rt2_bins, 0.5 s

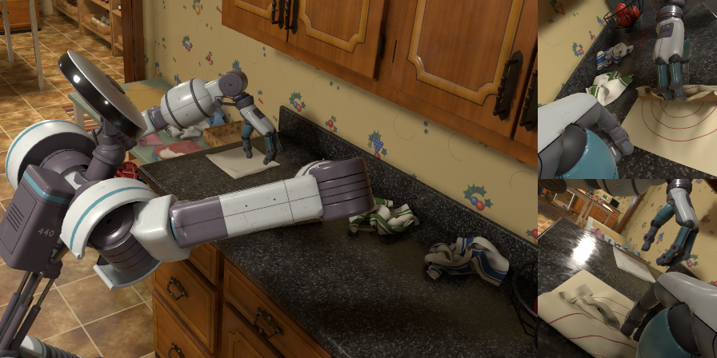R 669 -27 942, 11 24 -96, 38 89 26, 30, tips 22 34 152, 30 84 154, 6 86 153. L 751 192 1037, 0 0 -100, -42 91 0, 45, tips 21 -26 153, 30 -91 155, 6 -91 154. Base. Camera -398 -1274 1957, 56 68 -47, 79 -61 6

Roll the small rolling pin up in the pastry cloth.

0 128 128 128 128 128 128 197 128 127 128 128 128 128 128 127 129 128 128 128 128 128 128 158 128 128 128 128 128 128 128 128 128 128 128 128
